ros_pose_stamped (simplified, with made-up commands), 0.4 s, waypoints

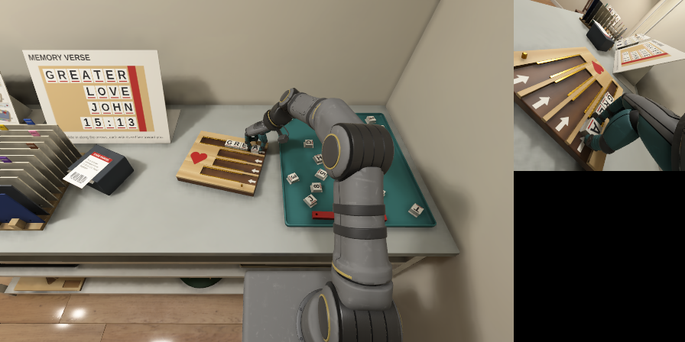R 568 163 38, 0 0 -100, 24 97 0, 12, tips 13 21 104, 13 54 106, 6 38 53. Base. Head 0 53. Camera 15 159 633, 61 0 -79, 0 -100 0
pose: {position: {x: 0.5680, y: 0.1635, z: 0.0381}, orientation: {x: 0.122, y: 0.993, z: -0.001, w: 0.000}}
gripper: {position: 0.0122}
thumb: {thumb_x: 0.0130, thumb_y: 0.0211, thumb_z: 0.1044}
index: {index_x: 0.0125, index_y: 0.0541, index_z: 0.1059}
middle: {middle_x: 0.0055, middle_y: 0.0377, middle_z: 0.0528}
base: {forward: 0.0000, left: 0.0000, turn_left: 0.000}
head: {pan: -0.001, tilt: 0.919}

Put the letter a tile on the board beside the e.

pose: {position: {x: 0.5740, y: 0.1878, z: 0.0376}, orientation: {x: 0.121, y: 0.993, z: -0.001, w: 0.000}}
gripper: {position: 0.0000}
thumb: {thumb_x: 0.0145, thumb_y: 0.0345, thumb_z: 0.1012}
index: {index_x: 0.0148, index_y: 0.0404, index_z: 0.1016}
